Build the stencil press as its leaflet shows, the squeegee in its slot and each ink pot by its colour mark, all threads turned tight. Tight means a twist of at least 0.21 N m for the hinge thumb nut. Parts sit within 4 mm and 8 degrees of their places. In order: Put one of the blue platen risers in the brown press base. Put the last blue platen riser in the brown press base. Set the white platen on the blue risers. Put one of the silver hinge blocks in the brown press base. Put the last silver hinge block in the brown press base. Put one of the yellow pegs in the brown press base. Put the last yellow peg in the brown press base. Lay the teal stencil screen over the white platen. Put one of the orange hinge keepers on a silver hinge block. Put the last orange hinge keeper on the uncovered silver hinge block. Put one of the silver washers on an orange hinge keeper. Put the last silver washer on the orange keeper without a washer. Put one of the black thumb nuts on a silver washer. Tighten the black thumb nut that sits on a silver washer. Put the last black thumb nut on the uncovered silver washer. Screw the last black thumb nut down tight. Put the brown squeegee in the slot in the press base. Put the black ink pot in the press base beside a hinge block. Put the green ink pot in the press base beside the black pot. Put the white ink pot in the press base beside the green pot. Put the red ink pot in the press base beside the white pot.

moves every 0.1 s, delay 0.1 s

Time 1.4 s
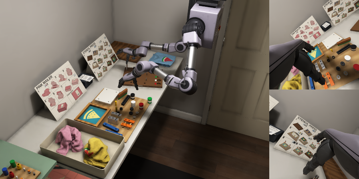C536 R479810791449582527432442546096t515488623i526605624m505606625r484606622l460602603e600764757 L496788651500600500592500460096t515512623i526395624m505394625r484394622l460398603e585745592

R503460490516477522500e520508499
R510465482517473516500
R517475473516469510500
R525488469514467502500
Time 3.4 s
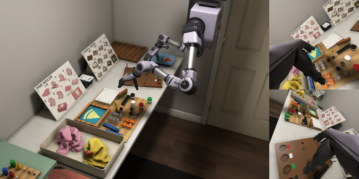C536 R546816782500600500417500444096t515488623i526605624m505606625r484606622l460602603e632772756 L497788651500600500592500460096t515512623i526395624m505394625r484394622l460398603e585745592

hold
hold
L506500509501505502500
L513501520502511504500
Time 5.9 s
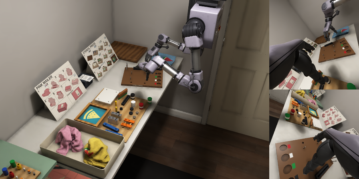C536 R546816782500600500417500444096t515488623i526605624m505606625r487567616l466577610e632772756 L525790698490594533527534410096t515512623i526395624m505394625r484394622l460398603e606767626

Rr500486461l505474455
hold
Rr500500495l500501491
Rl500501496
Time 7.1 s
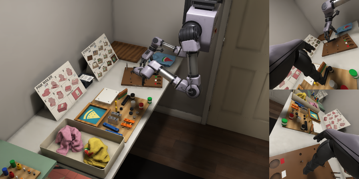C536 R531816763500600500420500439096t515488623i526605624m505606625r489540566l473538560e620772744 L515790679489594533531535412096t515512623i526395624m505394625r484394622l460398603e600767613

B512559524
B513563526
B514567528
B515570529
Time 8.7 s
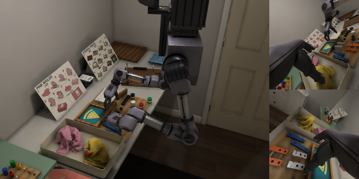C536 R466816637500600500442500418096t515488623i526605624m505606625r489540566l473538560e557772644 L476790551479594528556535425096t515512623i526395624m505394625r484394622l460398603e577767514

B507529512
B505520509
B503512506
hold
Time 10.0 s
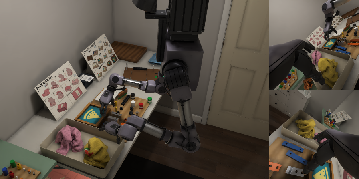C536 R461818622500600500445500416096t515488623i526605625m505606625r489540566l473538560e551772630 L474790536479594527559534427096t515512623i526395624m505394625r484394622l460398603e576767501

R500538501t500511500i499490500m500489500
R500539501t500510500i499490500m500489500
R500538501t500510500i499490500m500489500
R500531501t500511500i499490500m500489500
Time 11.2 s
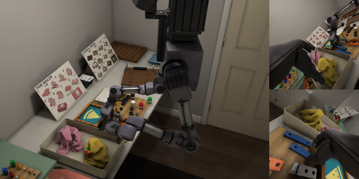C536 R461842622500600500445500416035t515521624i523571626m505571625r489540566l473538560e548772632 L474790536479594527559534427096t515512623i526395624m505394625r484394622l460398603e576767501

R500514502t500501500
R499517501
R500518500i500501500
R500517500r500499500
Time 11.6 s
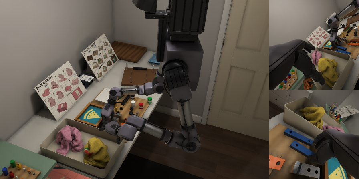C536 R461847623501600500445500416032t515523624i523570626m505570625r489541566l473538560e546772633 L474790536479594527559534427096t515512623i526395624m505394625r484394622l460398603e576767501

R500515500
R500511500
R500507500
R500504500
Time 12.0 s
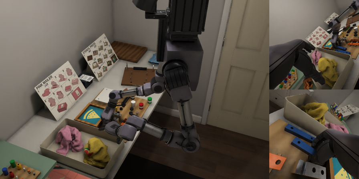C536 R461854623500600500445500416032t515523624i523571626m505570625r489540566l473538560e544772633 L474790536479594527559534427096t515512623i526395624m505394625r484394622l460398603e576767501

hold
hold
Rt500502500i500496500m500497500
Rt500504500i499494500m500495500
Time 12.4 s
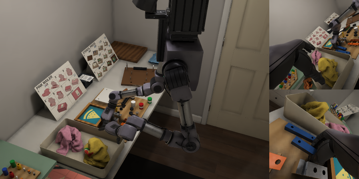C536 R461855623500600500445500416032t515523624i523571626m505570625r489540566l473538560e543772633 L474790536479594527559534427096t515512623i526395624m505394625r484394622l460398603e576767501

Rt500504500i499494500m500495500
Rt500504500i499494500m500495500
Rt500504500i499493500m500495500
Rt499500500i500498499m500499500
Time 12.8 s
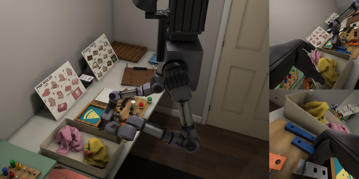C536 R461855623500600500445500416023t515527624i522564626m505565626r489540566l473538560e543772633 L474790536479594527559534427096t515512623i526395624m505394625r484394622l460398603e576767501

Rt500510498i500495498m500497498r500501499l500500499
Rt502521493i499490496m500492496r500500497l500500497
Rt503530489i499485495m500488494
Rt503528490r500500497l500500497
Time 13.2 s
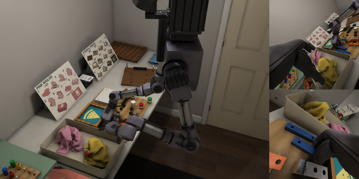C536 R461855623500600500445500416020t515528624i522563626m505564625r489540564l473538558e543772633 L474790536479594527559534427096t515512623i526395624m505394625r484394622l460398603e576767501

Ri499484495m500486495r500500497l500500498
Rt504527490r500500497l500500498
Rr500500497l500500498
hold
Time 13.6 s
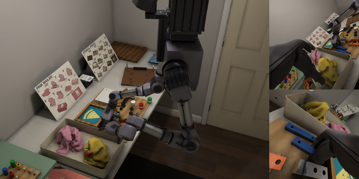C536 R461855623500600500445500416019t515528624i522563626m505563625r489540561l473538555e543772633 L474790536479594527559534427096t515512623i526395624m505394625r484394622l460398603e576767501

Rm500487494r500501497l500501498
R500496500
R500488500
R500477500r500501498l500501498
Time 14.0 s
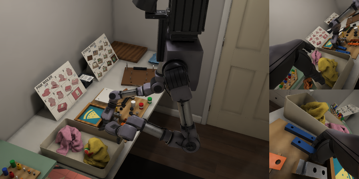C536 R461854623500600500445500416019t515529624i522563626m505563625r488541558l473539553e543772633 L474790536479594527559534427096t515512623i526395624m505394625r484394622l460398603e576767501

R500465500
R500457500
R500453500500500500500
R500456500
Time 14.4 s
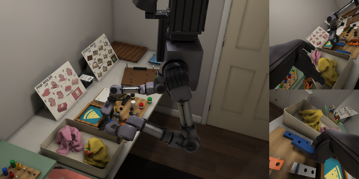C536 R461839623500600500445500416019t515529624i522563626m505563625r488542556l472539551e548772632 L474790536479594527559534427096t515512623i526395624m505394625r484394622l460398603e576767501

R500465500r500501500l500501500
R499476500
R499488500
hold
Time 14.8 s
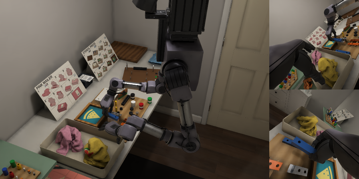C536 R461825623500600500445500416019t515529624i522563626m505563625r488543556l472540551e551772632 L474790536479594527559534427096t515512623i526395624m505394625r484394622l460398603e576767501

hold
hold
B497495498
B492486495
B485474490
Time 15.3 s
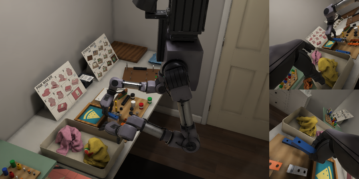C536 R461825623500600500445500416019t515529624i522563626m505563625r488543556l472540551e551772632 L474790537479594527559534427096t515512623i526395624m505394625r484394622l460398603e577767501

B478462486
B472453483
B468447481
B466444480
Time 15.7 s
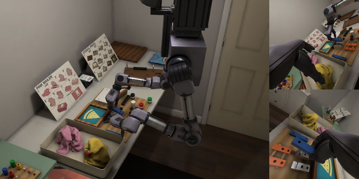C536 R471825640500600500442500418019t515529624i522563626m505563625r488543556l472540551e561772646 L481790554480594528556534425096t515512623i526395624m505394625r484394622l460398603e582767515

B466444479
B467446480
B472454482
B477462486
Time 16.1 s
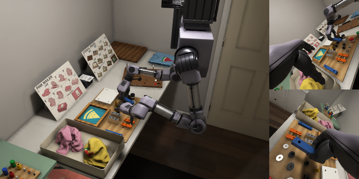C536 R488825666500600500438500422019t515529624i522563626m505563625r488543556l472540551e580772669 L493790579481594529552534422096t515512623i526395624m505394625r484394622l460398603e593767536

B483471489
B490482494
R499500498
hold
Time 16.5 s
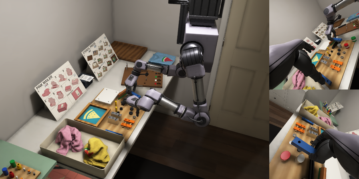C536 R502825684500600500435500424019t515529624i522563626m505563625r488543556l472540551e591772681 L503791597482594530549534420096t515512623i526395624m505394625r484394622l460398603e600767548

hold
hold
hold
hold
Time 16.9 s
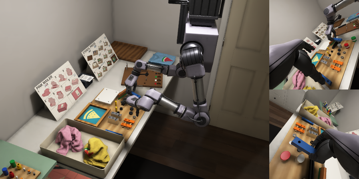C536 R501825684500600500435500424019t515529624i522563626m505563625r488543556l472540551e591772681 L503790596482594529549534420096t515512623i526395624m505394625r484394622l460398603e600767548

R504501513500503500500
R509503528500507500500
R515505544500512500500
R518506554500515500500
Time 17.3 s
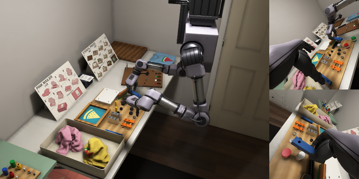C536 R503826689500600500432500427019t515529624i522563626m505563625r488543556l472540551e594772686 L503790596482594529549534420096t515512623i526395624m505394625r484394622l460398603e600767548

R521508563500517500500
R522508566500517500500
R522508566500518500500
R522508566500518500500t505528489i499484494
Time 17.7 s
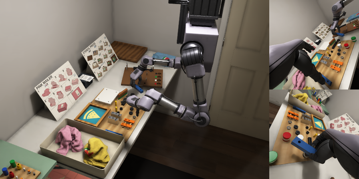C536 R510829710500600500419500442019t515529624i522563626m505563625r488543556l472540551e606768708 L503790596482594530549535420096t515512623i526395624m505394625r484394622l460398603e600767548

R522509566500518500500
R521508566500518501500
R522508567501518501500
R522508567501518500500
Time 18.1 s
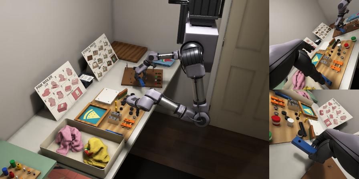C536 R519832741500600499405500468019t517529624i522563626m505563625r488543556l472540551e614758727 L503790596482594530549535420096t515512623i526395624m505394625r484394622l460398603e600767548

R522508566500518500500
R522508566500518500500
R521508563501517500500t502527490
R518508555501515500500
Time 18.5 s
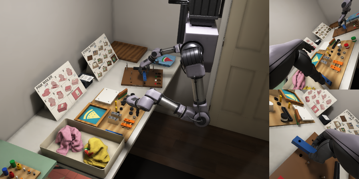C536 R528836768500600499400500493019t517529624i522563626m505563625r488543556l472540551e615749739 L503790597482594530549535420096t515512623i526395624m505394625r484394622l460398603e600767548

R512513537501510500500
R506517521500506500500
R502514507500503500500
hold
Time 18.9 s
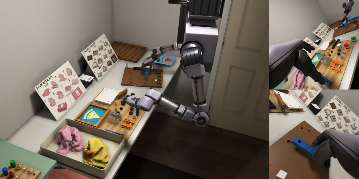C536 R534841785500600499400500509019t516529624i522563626m505563625r488543556l472540551e609748741 L503790597482594529549534420096t515512623i526395624m505394625r484394622l460398603e600767548

R501501500501500499500
R500500500
hold
hold
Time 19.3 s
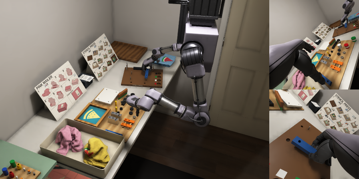C536 R534842786500600500401500510019t516529624i522563626m505563625r488543556l472540551e608749741 L503790596482594529549534420096t515512623i526395624m505394625r484394622l460398603e600767548

hold
R499500500500499501500
R499501500499497501500
R499503501499496501500
R499504501499498501500
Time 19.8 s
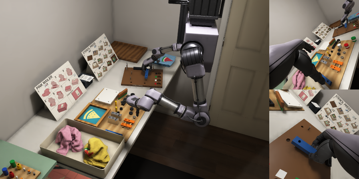C536 R534843786499600499400500508019t516529624i522563626m505563625r488543556l472540551e608749741 L503790596482594529549534420096t515512623i526395624m505394625r484394622l460398603e600767548

R500505500
R500506499
R500506500
R500506500
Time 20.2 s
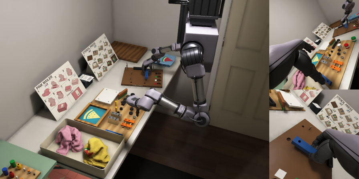C536 R534845786499600498400499506019t516529624i522563626m505563625r488543556l472540551e605749741 L503790596482594529549534420096t515512623i526395624m505394625r484394622l460398603e600767548

R500505500
R500506500
R500506500
R500506500
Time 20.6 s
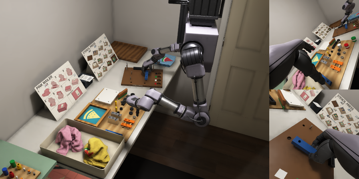C536 R534847786499600498400499506019t516529624i522563626m505563625r488543556l472540551e602750740 L503790596482594529549534420096t515512623i526395624m505394625r484394622l460398603e600767548

R500505500t501527490
R500506500
R500506500
R500506500
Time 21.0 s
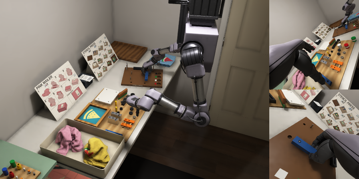C536 R534850786498600498400499507019t515529624i522563626m505563625r488543556l472540551e599751739 L503790596482594529549534420096t515512623i526395624m505394625r484394622l460398603e600767548

R500505500
R500504500
hold
hold
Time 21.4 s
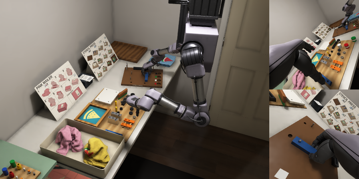C536 R534852786499600498400499507019t515529624i522563626m505563625r488543556l472540551e597752738 L503790596482594529549534420096t515512623i526395624m505394625r484394622l460398603e600767548

R500500500
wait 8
Rt501517495i499490497m500493497
Rt500503500i500498500m500499500
Rt500499500i500501500m500501500
hold
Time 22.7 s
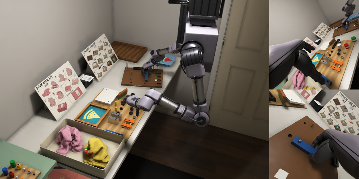C536 R533852786499600498400499507020t515528624i522563626m505563625r488543556l472540551e597752738 L503790596482594529549534420096t515512623i526395624m505394625r484394622l460398603e600767548

Ri500501500m500501500
Rt500500499i500501500m500501500
Rt500497500i500504500m500504500
Rt500494500i501507499m500506500r500498504l500498503
Rt500496500i501505499r500499505l501498505
Rt500499500r500499505l501498506
